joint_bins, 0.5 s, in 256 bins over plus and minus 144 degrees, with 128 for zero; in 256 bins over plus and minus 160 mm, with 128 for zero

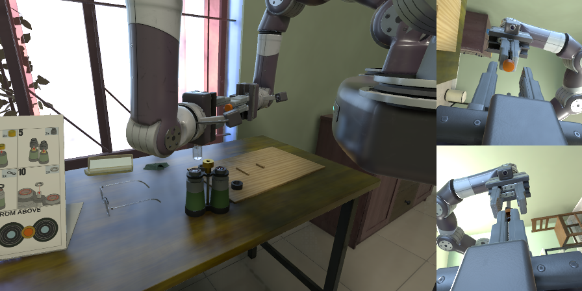R joints 17 50 35 91 -107 -91 94, 383 -64 274, 0 100 0, 0 0 -100, 6. L joints 4 43 47 86 -93 -90 94, 383 -14 275, 0 -100 0, 0 0 100, 34. Torso joints 789. Base. Camera 133 481 382, 44 -84 -33, -88 -47 3

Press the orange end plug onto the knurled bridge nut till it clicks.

128 128 128 128 128 128 128 0 125 128 128 128 131 128 128 91 128 128 128 128
